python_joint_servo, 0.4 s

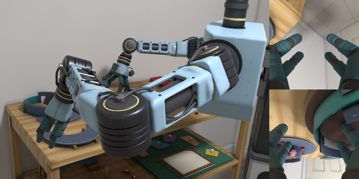R joints 46 57 -48 91 87 -73 -136, 531 -262 869, 18 42 -89, -92 38 0, 88, tips 19 -52 131, 19 53 131, -19 52 131, -19 -52 131. L joints 63 67 -67 120 62 -80 -28, 492 271 923, 37 3 -93, -19 98 -4, 40, tips 19 28 131, 19 -28 131, -19 -28 131, -19 28 131. Torso joints 680. Base. Camera 20 945 1365, 30 -89 -34, -94 -34 5
right.servo_j([0.797, 1.002, -0.845, 1.581, 1.513, -1.265, -2.373])
right.gripper.move(0.088)
right.move_thumb(0.019, -0.052, 0.131)
right.move_index(0.019, 0.053, 0.131)
right.move_middle(-0.019, 0.052, 0.131)
right.move_ring(-0.019, -0.052, 0.131)
left.servo_j([1.093, 1.175, -1.170, 2.086, 1.080, -1.398, -0.482])
left.gripper.move(0.040)
left.move_thumb(0.019, 0.028, 0.131)
left.move_index(0.019, -0.028, 0.131)
left.move_middle(-0.019, -0.028, 0.131)
left.move_ring(-0.019, 0.028, 0.131)
torso.move(0.680)
base.move(0.000, 0.000, 0.000)

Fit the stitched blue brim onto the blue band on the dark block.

right.servo_j([0.928, 0.943, -0.870, 1.688, 1.449, -1.409, -2.138])
left.servo_j([1.093, 1.174, -1.170, 2.085, 1.079, -1.398, -0.483])
left.move_index(0.019, -0.029, 0.131)
